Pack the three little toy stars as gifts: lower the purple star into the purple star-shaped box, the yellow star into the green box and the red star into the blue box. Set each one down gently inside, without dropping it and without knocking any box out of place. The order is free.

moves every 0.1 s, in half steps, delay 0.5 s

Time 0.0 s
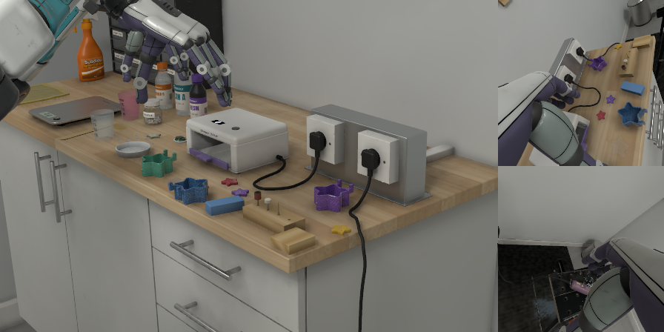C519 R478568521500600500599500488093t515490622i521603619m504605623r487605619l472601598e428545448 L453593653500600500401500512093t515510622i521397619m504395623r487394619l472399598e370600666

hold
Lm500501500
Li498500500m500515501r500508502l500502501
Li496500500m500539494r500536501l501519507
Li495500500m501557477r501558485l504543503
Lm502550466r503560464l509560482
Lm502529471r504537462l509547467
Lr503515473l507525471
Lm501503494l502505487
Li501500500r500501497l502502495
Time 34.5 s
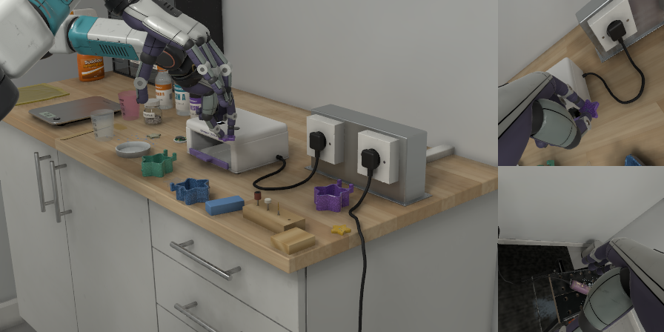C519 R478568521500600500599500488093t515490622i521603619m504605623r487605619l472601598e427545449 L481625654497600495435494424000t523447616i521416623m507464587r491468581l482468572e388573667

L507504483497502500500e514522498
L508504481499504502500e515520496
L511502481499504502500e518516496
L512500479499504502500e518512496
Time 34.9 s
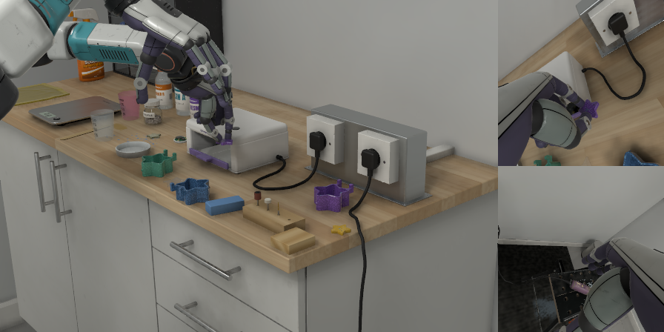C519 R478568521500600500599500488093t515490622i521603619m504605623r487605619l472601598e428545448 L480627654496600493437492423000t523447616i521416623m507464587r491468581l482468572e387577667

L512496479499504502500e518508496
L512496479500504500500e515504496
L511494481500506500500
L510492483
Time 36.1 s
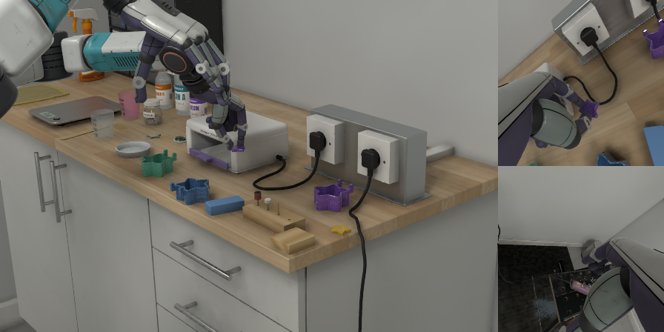C519 R477567521500600500599500488093t515490622i521603619m504605623r487605619l472601598e428545449 L486627643493599492431489429000t523447616i521416623m507464587r491468581l482468572e397584665

L497500500
hold
L501498498
L517500493500496500500
L536502484498492503500
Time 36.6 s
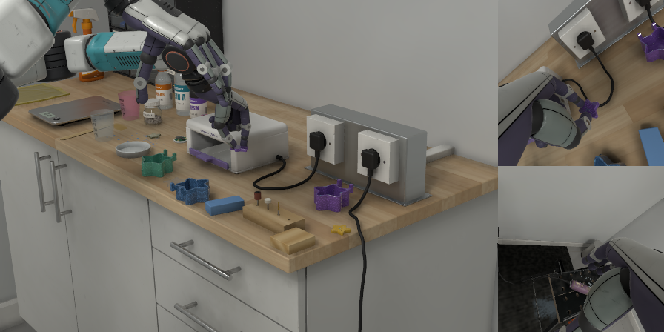C519 R478568521500600500599500488093t515490622i521603619m504605623r487605619l472601598e428545448 L487626642492599492430489430000t523447616i521416623m507464587r491468581l482468572e398584664

L555508478495490504500
L567510472494488505500
L578512467494488505500
L586516466495486504500
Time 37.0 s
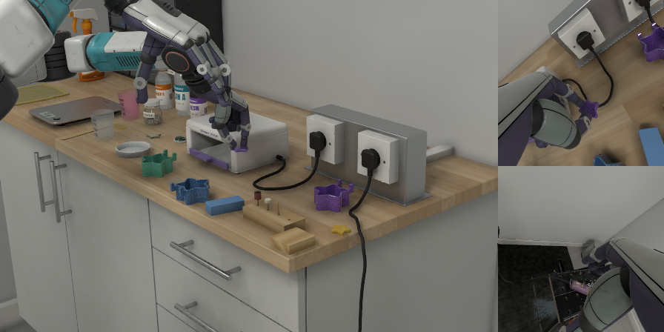C519 R477568521500600500599500488093t515490622i521603619m504605623r487605619l472601598e428545448 L488626641493599492430489430000t523447616i521416623m507464587r491468581l482468572e399584664

L587518464495486504500
L584516465494488505500
L578516467495488504500
L570516471495486504500
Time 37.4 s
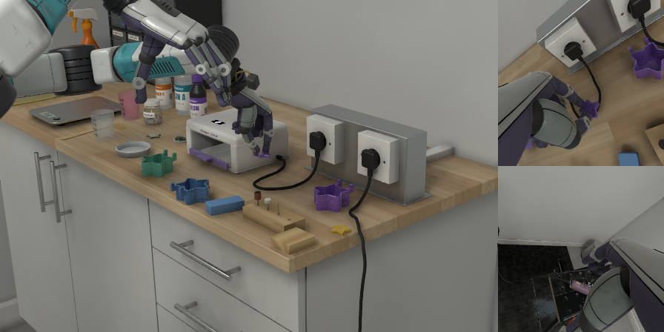C519 R477567521500600500599500488093t515490622i521603619m504605623r487605619l472601598e427545448 L501628635490599487436483425000t523447616i521416623m507464587r491468581l482468572e412590657

L555514475496488502500
L540510482497492500500
L522506494498496499500
hold
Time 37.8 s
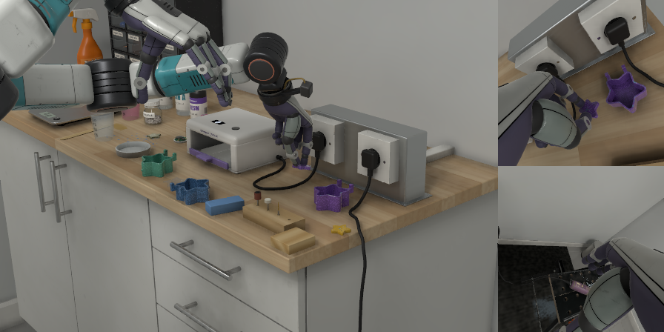C519 R478568521500600500599500488093t515490622i521603619m504605623r487605619l472601598e428545449 L520632628487597481445476420000t523447616i521416623m507464587r491468581l482468572e431594641

hold
hold
hold
R500500500 L500500500
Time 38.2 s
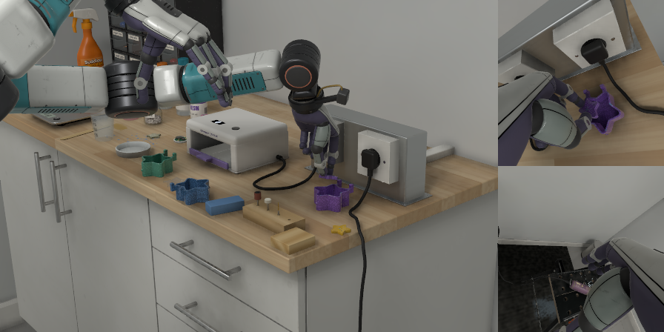C519 R478568521500600500599500488093t515490622i521603619m504605623r487605619l472601598e428545448 L531635623486596476452472417000t523447616i521416623m507464587r491468581l482468572e443593625

R501500498 L501502496
L500506493500502500500
L499510492
L498514496
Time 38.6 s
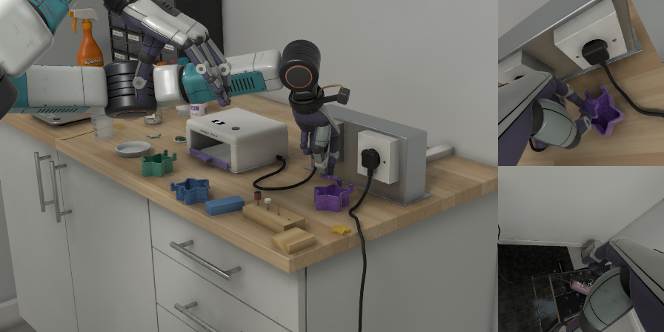C519 R477567521500600500599500488093t515490622i521603619m504605623r487605619l472601598e428545449 L531635623487596476452473417000t523447616i521416623m507464587r491468581l482468572e443593625

L497518500
L498522503
L499524502e496504502
L498526499
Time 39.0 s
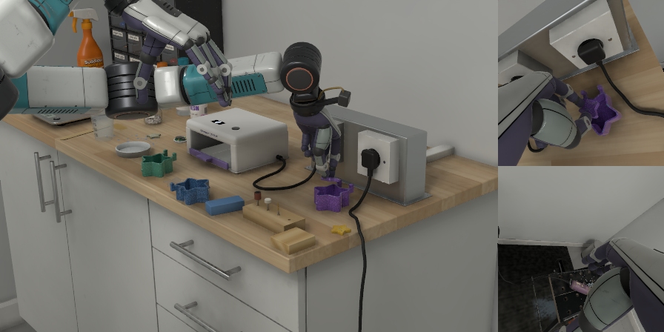C519 R478568521500600500599500488093t515490622i521603619m504605623r487605619l472601598e428545448 L531636622486596476451473417000t523447616i521416623m507464587r491468581l482468572e444593624

L497522500
L499520502
L500512500
L498508499
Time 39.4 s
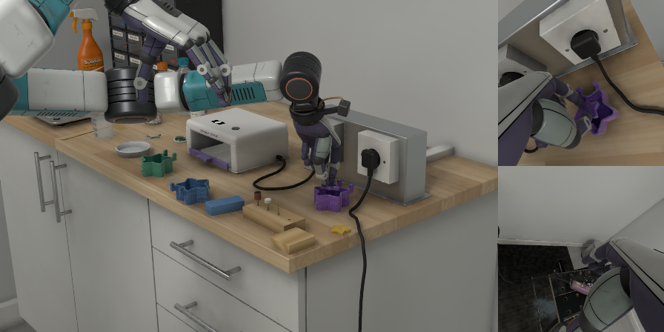C519 R478568521500600500599500488093t515490622i521603619m504605623r487605619l472601598e428545448 L531640622486596476451473417000t523447616i521416623m507464587r491468581l482468572e443595624

L498504499
hold
hold
Li500501500
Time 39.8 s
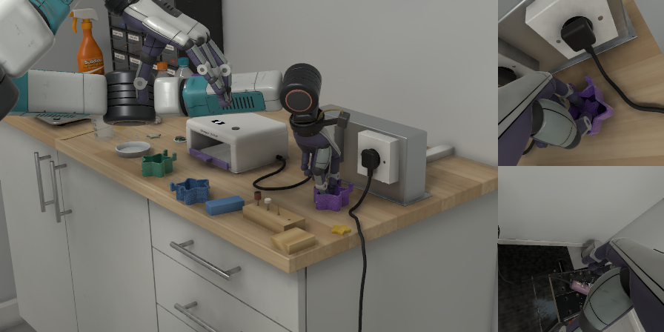C519 R478568521500600500599500488093t515490622i521603619m504605623r487605619l472601598e428545448 L531646622486596476451473417000t523447616i521416623m507464587r491468581l482468572e443597624

L498504503499500502500t499505503i500499500
Li500499500
Lt499505503i500499500
Lt499505503i500499500
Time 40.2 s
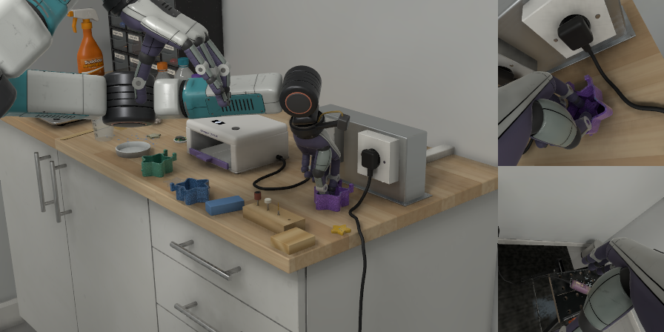C519 R477568520500600500599500488093t515490622i521603619m504605623r487605619l472601598e427545448 L531646622487596477451473417000t523447616i521416623m507464587r491468581l482468572e443597624

L500504497
Lt500504502
Lt501503501
L498504499t501502500i500499500
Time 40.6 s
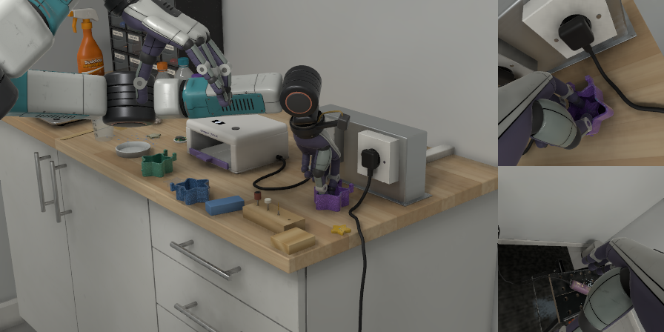C519 R478568521500600500599500488093t515490622i521603619m504605623r487605619l472601598e428545449 L531646622486596477451473417000t522449617i521417623m507464587r491468581l482468572e443597624

hold
hold
hold
L499500502487500508500
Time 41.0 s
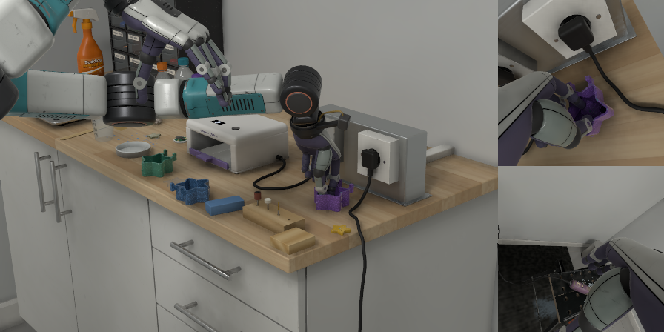C519 R477568521500600500599500488093t515490622i521603619m504605623r487605619l472601598e428545448 L531646622486596477451473417000t522450618i521418623m507464587r491468581l482468572e443597624

L500496503478500514500
L499492502483500510500t500502501
L498488499
L497476500503500500500
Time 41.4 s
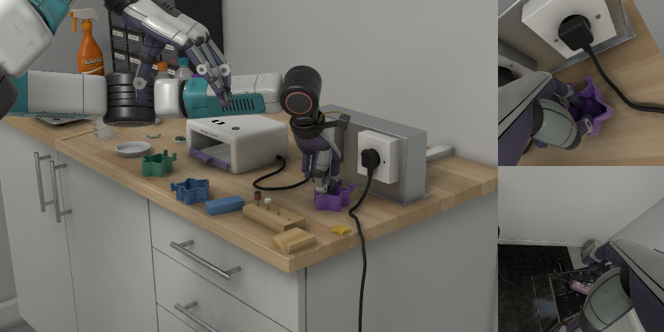C519 R477568521500600500599500488093t515490622i521603619m504605623r487605619l472601598e428545448 L531646622487596477451473417000t522450618i521418623m507464587r491468581l482468572e443597624

R496496499 L497462500509500494500
L498454499513500492500
L501454496515500493500t499499500
L501468496509500494500
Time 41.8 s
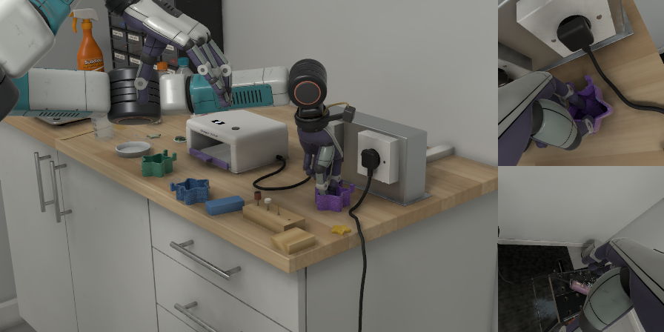C519 R478568521500600500599500488093t515490622i521603619m504605623r487605619l472601598e428545448 L531645622481592467453461421000t523452618i521418623m507464587r491468581l482468572e445595621

hold
hold
hold
R499500502 L499496484506496499500t499499499
